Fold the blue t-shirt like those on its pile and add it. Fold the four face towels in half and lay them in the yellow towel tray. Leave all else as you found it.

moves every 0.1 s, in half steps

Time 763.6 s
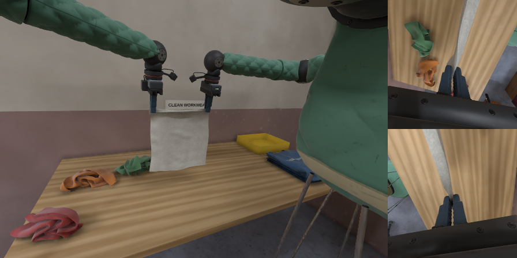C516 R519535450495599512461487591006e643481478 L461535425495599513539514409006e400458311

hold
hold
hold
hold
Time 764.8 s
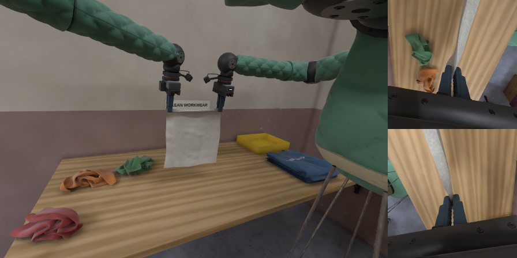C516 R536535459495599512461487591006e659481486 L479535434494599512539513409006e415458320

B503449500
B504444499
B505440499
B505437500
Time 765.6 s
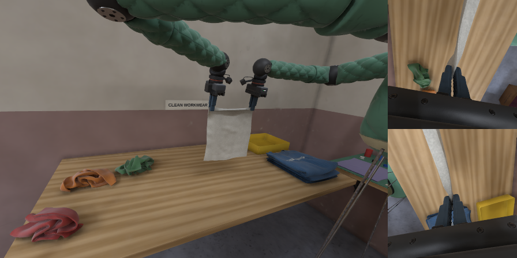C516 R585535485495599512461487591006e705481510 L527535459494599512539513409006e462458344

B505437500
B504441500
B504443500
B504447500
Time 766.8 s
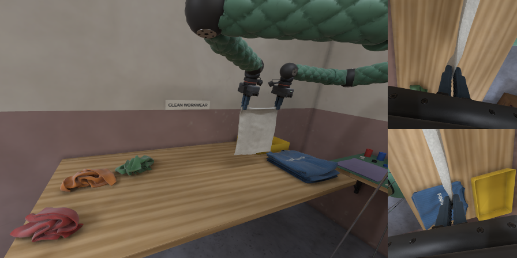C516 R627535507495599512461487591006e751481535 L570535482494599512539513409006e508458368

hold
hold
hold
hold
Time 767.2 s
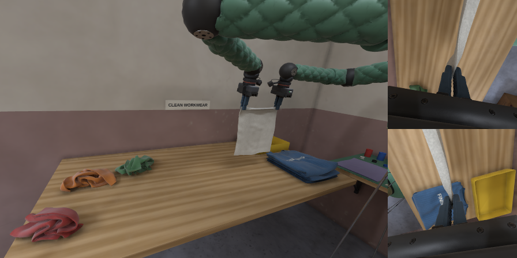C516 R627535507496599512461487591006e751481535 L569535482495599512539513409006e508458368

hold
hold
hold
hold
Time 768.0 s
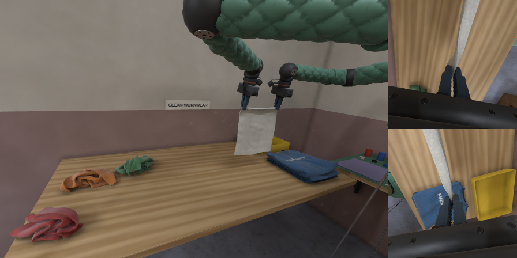C516 R627535507496599512461487591006e751481535 L570535482495599512539513409006e508458369

R517496511500500500497 L515496510500500500497
R528496522 L528496522
R541496535 L541496535
R551496545 L551496545
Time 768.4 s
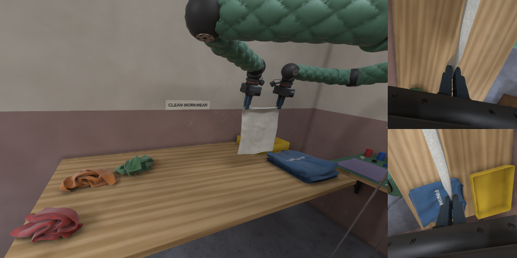C516 R633535513496599512461487591004e758480535 L576535488495599512539513409004e509458376

R555494549502500501500 L554494551e518500583
R555494549e554494497 L554494551502500501500e521498583
R551494548e549490496 L551494548e522502579
R550492550 L551496548e525500581
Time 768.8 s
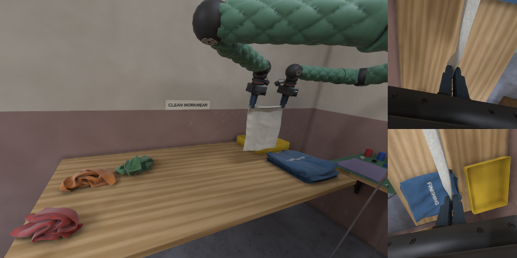C516 R645535525495599513461487591004e771478534 L587535499494599512539513409004e513457392

R550498550 L550498550
R549496551 L547494550
R550496553502500501500 L547496553
R549494554 L549496554
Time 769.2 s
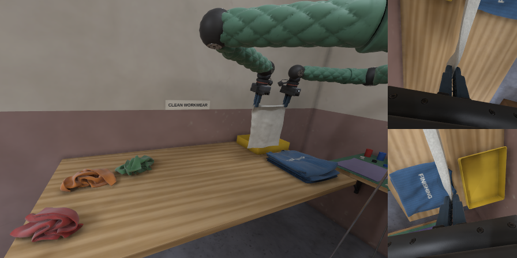C516 R655534536495599513461486591004e783477532 L598534511494599512539513409004e519458408

R547496553 L549496551e537504576
R546498552 L546496552e536502570
R547496553e532498492 L547496553e541506574
R544496553 L544496553e540510568
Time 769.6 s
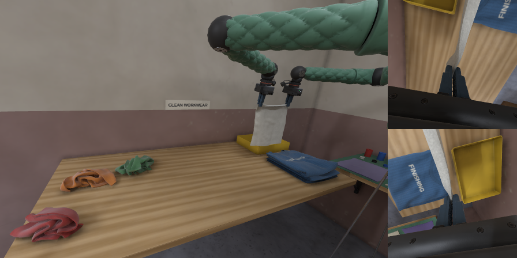C516 R665534549495599513461486591004e793476529 L608534524494599512539513409004e526458422

R543494555 L543494555e542510566
R543500552 L542500554e546514567
R540496552 L540496552e546508565
R540498552 L540498552e550510563
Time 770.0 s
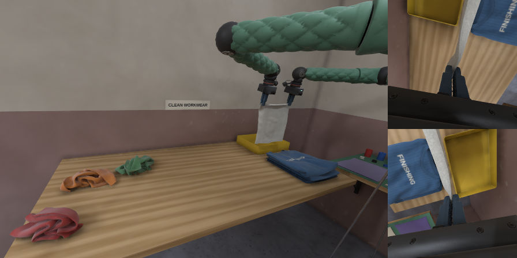C516 R674534561495599513461486591004e801474527 L617534536494599512539513409004e535458435

R542496556 L540496555e550512563
R544498561 L542498559e555516562
R544496566 L544496566e563514568
R546502570 L546502570e568516569
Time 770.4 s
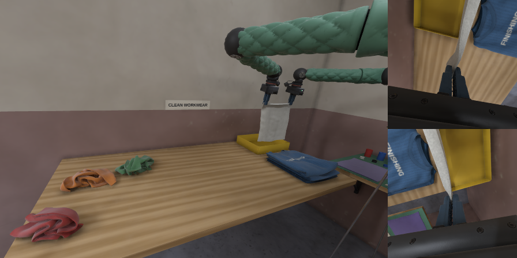C516 R685535576495599513461486591004e806474525 L627535551494599512539513409004e546459448

R544502570 L544504570e570514566
R540502568 L539506567
R532504556 L530506555
R522508543 L522508543
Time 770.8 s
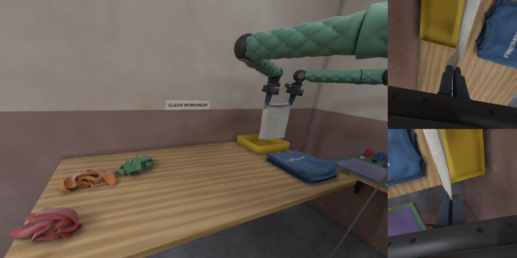C516 R693537591494599512461486591004e809474524 L636537565494599512539513409004e559461459

R510514529 L509516527
R500524516 L499526514
R494546508e468520511 L494546508
R493562505 L496562505
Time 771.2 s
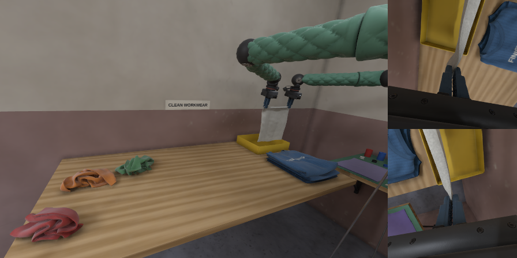C516 R693545595495599513461486591004e807476524 L636545569494599512539513409004e563465462

R498560503 L498562503e528544517
R500546500 L498546499e521532512
R501522498 L500522497
hold
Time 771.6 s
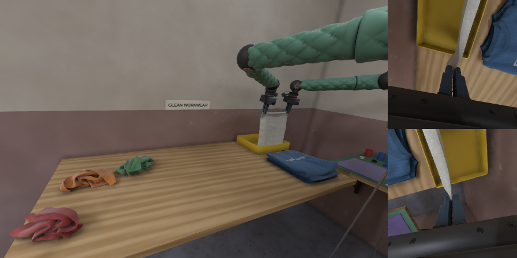C516 R694555595495599513461486591004e806480524 L636555570494599512539514409004e565470463

hold
hold
hold
hold
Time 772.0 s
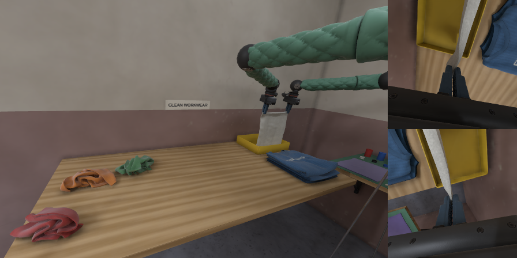C516 R693554595495599513461486591004e806480524 L636554570494599512539514409004e565471463

R497498498 L497498498
R494496495 L494498495
hold
L497496495
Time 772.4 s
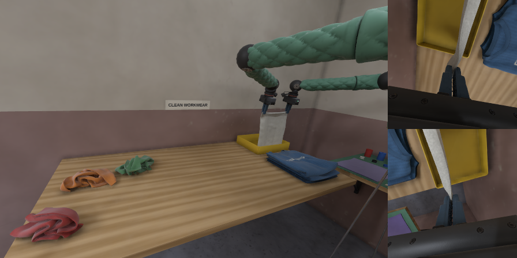C516 R693554595495599513461486591004e805481524 L635555570494599512539514409004e564471462

hold
hold
hold
hold
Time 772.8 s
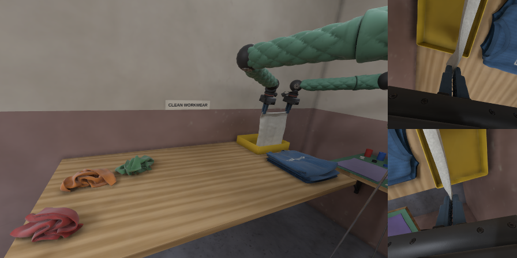C516 R693554595495599513461486591004e805480524 L635554570494599512539514409004e564471462

hold
hold
R500506497500498500500 L497506498
R498516499 L498516499
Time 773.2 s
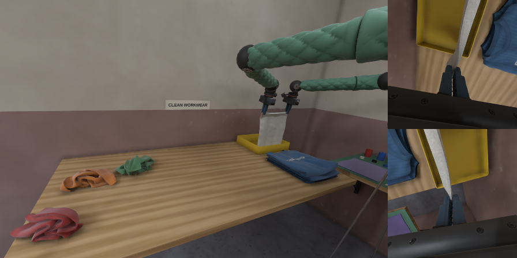C516 R693556595494599513460486591004e805481524 L635556570494599512539514409004e564471462

R499528502 L499528502503498500500
R496534505 L495534506
R493536509 L493536509
R492532514502500501500 L492534514
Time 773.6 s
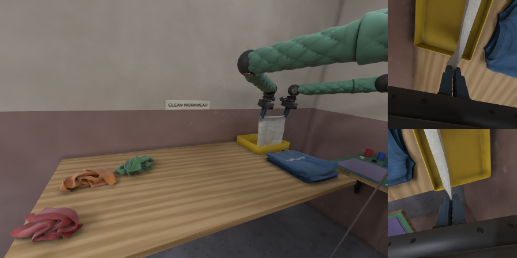C516 R692564597494599512460487591004e803485525 L634564572494599513540514409004e566476463

R489532517504500501500 L489532517e535524520
R488530524 L488530521504500501500e537526521
R487526523504500501500 L487526526506500502500
R487526523 L486528524
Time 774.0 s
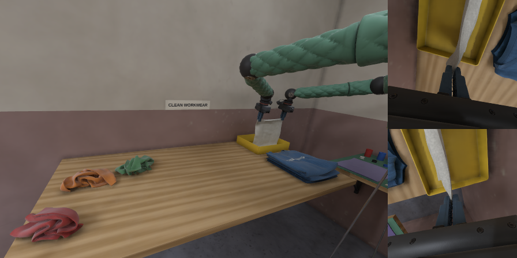C516 R689571603494599514460484590004e798488526 L632572578494599515540516410004e570480465

R487526526504500501500 L486524524504500501500
R486526527506500502500 L487524526
R486524527e448520510 L484526526503500502500
R486524527503500502500e444518512 L484526526505500504500
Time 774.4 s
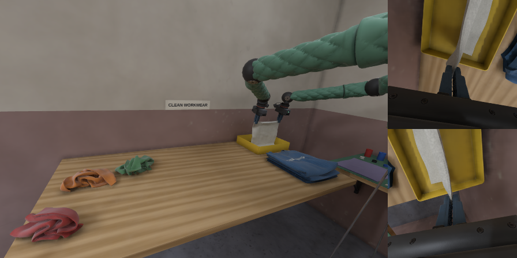C516 R686578610492598516460482590004e792491527 L629578585493598516540518410004e574484467

R484522526504500501500 L487522526506500502500
R486524527504500501500 L486526527
R486526527504500501500 L484526526504500501500
R486528524504500501500 L487528523
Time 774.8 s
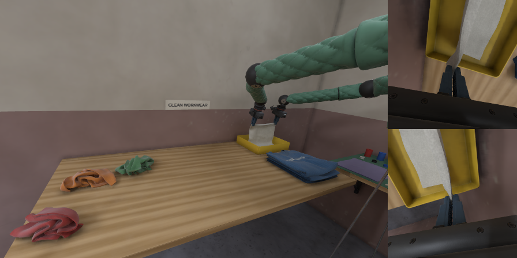C516 R683585616492598518460480590004e785495528 L626585591492598519540521410004e580489469

R487528523504500501500 L486526524505500504500
R487526523506500502500 L487528523
R490526523 L490528523504500501500
R488528521 L488528521504500501500e568534521
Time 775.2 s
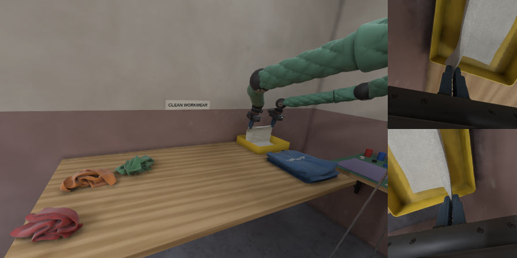C516 R681592622491597521461477589004e778499528 L623592597491597521539523411004e587494471

R488530521504500501500 L488528521504500501500
R488530521 L487528520
R490528523504500501500 L488528518503500502500
R488526521 L488526518
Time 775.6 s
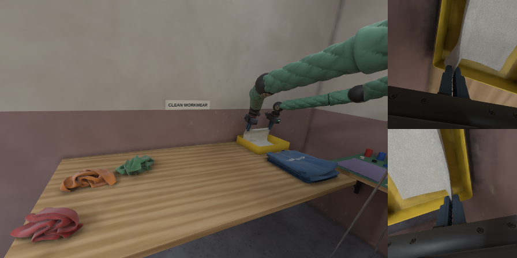C516 R678600628490597522461476589004e770503528 L621599603490597522539524411004e595499473

R490522515504500501500 L492520514503500502500
R494514508 L494514508
R498504503
hold
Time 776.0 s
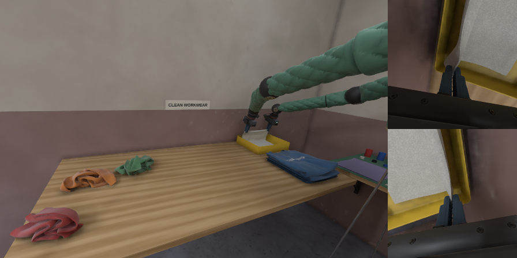C516 R677603630490597523461474588004e765506528 L620603605490597523539525411004e602502474

L498492493503500500500
hold
hold
hold
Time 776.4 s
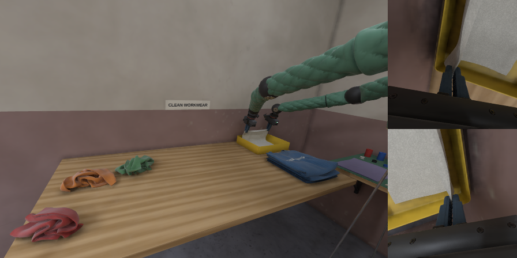C516 R677603630490597524461474588004e765506528 L620603605490597524539526412004e601502474

hold
hold
hold
hold
R503490490 L502490488
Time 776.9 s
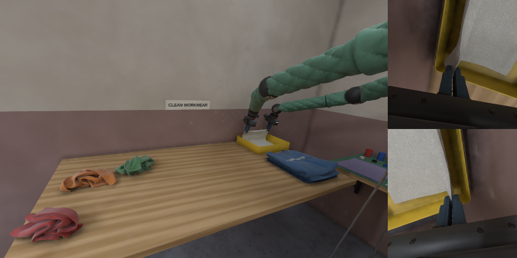C516 R677603630490597524461474588004e765506528 L620603605490597524539526412004e601502474

R507486482500500500500 L507486482
R513484474e493500502 L512484476500500500500
R515484468497502500500 L514486470
R513488467 L512488469498500499500
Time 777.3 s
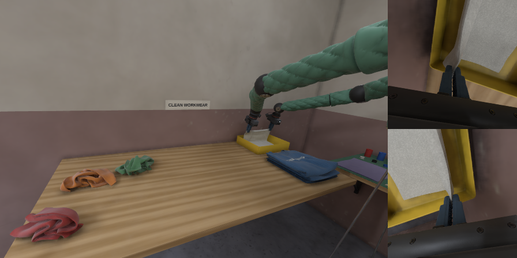C516 R680600625490597523462475589004e772503528 L622601600490597523539526412004e594500472

R515496466 L514494470
R513502467 L511500470e515510504
R514506470498500499500 L512506472497502500500
R512512469 L512512472
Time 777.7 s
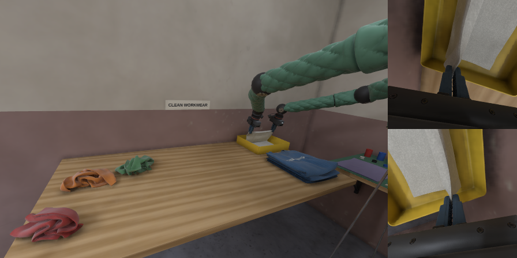C516 R683602618490597522461476589004e779504527 L625602594490597522539524411004e589499471

R512516469 L512518469
R512520472 L511520470
R510522472498500499500 L510522472
R510524472 L508524473498500499500
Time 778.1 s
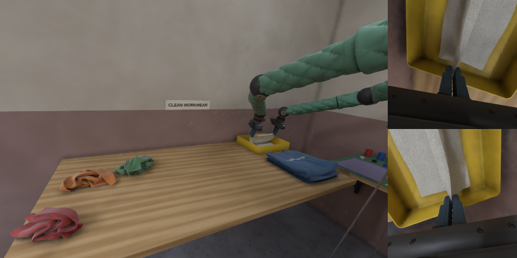C516 R686608612491597521461477589004e783506525 L628608588491597521539523411004e587501469

R510522475 L509524476
R510522477500500500500e483516499 L509522479
R509522479 L508522481
R506524479498500499500 L505524481498500499500
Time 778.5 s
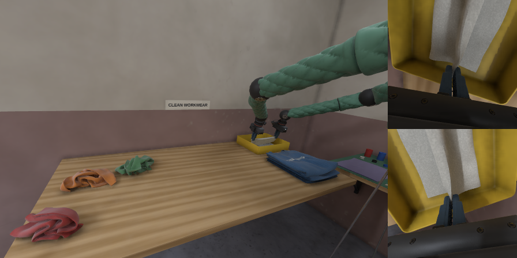C516 R688613608491598520461478590004e785507524 L630614585491598520539522411004e587505467

R506526479 L505526481e533526506
R506528479498500499500 L505526481
R507528482 L505526484498500499500
R505528484498500499500 L505530484
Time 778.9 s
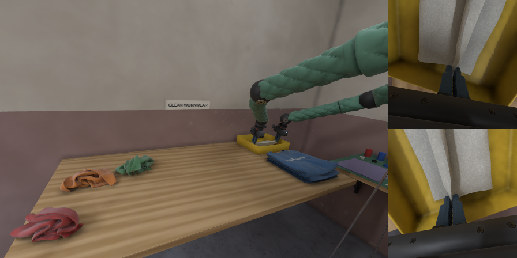C516 R689621604492598519461480590004e785511523 L631621581492598519539520410004e588508467

R504530485 L505530484
R504524488 L503524487500500500500
R502514491500500500500 L502516491
R499504494 L502506494
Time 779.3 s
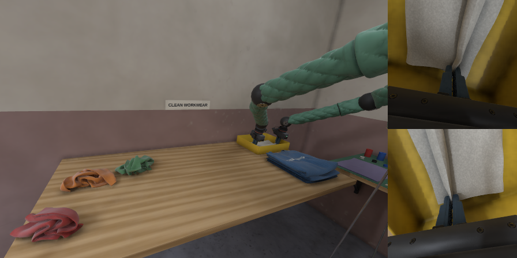C516 R690626602492598518461481590004e784514521 L632626580492598518539520410004e589512466

L499500494500500500500
L498496496
R500496497
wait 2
L500494497
R501496496
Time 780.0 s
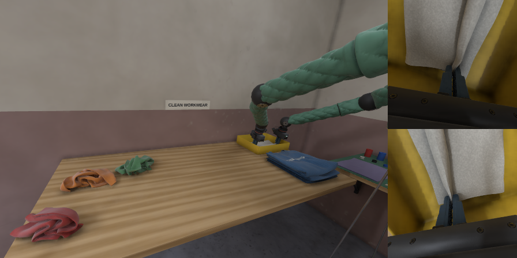C516 R690626602492598518461481590004e784514521 L632626579492598518539520410004e590512466

hold
hold
hold
R499498494498500499500 L498498499498500499500
R502500491 L496500499497500500500
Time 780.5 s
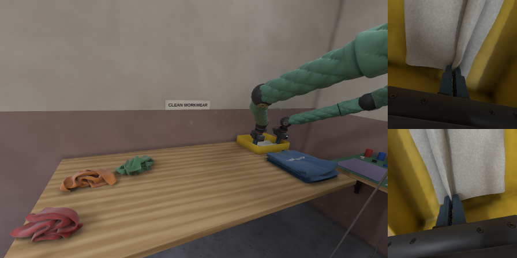C516 R690626602492598517461481590004e784514521 L632626580493598518539519410004e590512466

R502502488498500499500 L494502501497500500500
R500502490498500499500 L494500501
R501500493498500499500 L496498499
L497496498500500500500
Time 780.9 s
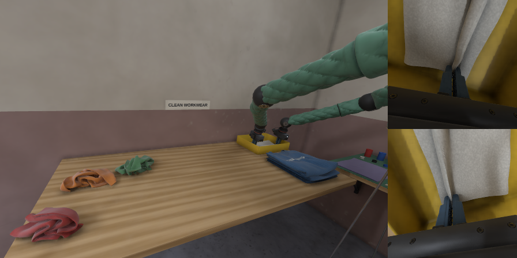C516 R690627601493598516461483590004e784514521 L631627580493598516539518410004e592513466

hold
hold
R501496493498500499515 L501496493498500499515
R503494490498500499534 L502494488498500499534
R506490487498500499500 L504490485497500500500
